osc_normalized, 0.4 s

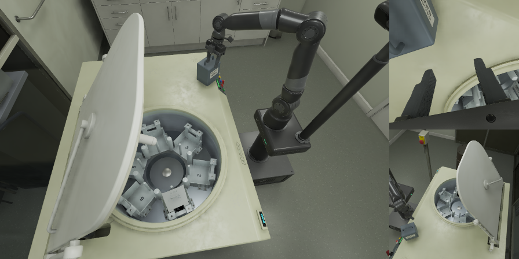R 450 -261 1119, 14 11 -98, -57 82 1, 55. Camera 687 632 1832, -8 -53 -84, -99 14 1

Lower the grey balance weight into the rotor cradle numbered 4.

[-0.213, -0.529, 0.061, -0.007, -0.008, 0.064, 0.01]
